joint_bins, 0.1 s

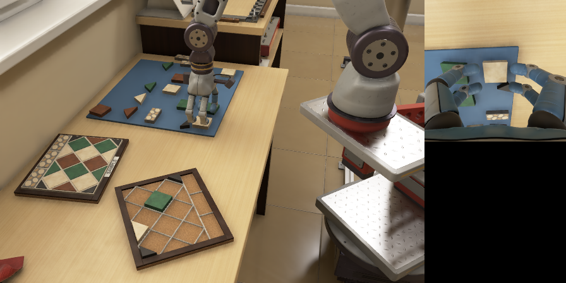R joints 36 31 128 0 21 -83, 650 -250 33, 0 0 -100, 69 72 0, 47, tips 19 -32 131, 18 32 130, -18 31 130, -18 -32 130. Torso joints 317. Base. Camera 1085 645 670, -37 -72 -59, -89 46 0

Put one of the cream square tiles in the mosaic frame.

128 129 127 128 127 128 96 128 128 128 128 128 128 128 128 128 128 128 128 128 128 128 128
